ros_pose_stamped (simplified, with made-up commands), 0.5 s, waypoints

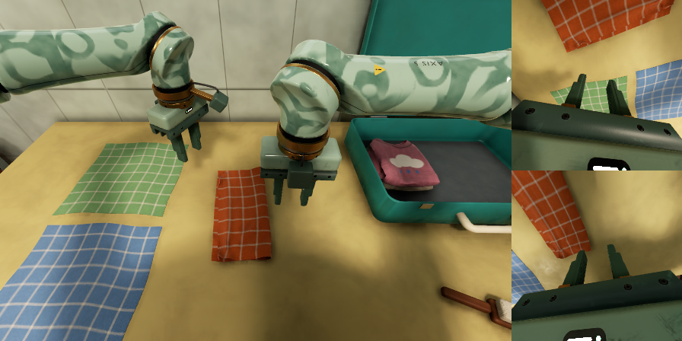R 448 -63 927, 0 0 -100, -5 -100 0, 36. L 578 147 926, 1 3 -100, -88 48 1, 36. Base. Head 0 46. Camera 199 0 1255, 69 0 -72, 0 -100 0
right_pose: {position: {x: 0.4479, y: -0.0631, z: 0.9271}, orientation: {x: 1.000, y: -0.026, z: -0.001, w: 0.002}}
right_gripper: {position: 0.0359}
left_pose: {position: {x: 0.5785, y: 0.1469, z: 0.9263}, orientation: {x: -0.511, y: 0.860, z: 0.010, w: 0.010}}
left_gripper: {position: 0.0359}
base: {forward: 0.0000, left: 0.0000, turn_left: 0.000}
head: {pan: 0.002, tilt: 0.805}

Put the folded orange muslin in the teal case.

right_pose: {position: {x: 0.4686, y: -0.0779, z: 0.9290}, orientation: {x: 0.948, y: -0.318, z: 0.002, w: 0.004}}
left_pose: {position: {x: 0.5636, y: 0.1489, z: 0.9317}, orientation: {x: -0.591, y: 0.806, z: 0.019, w: 0.019}}
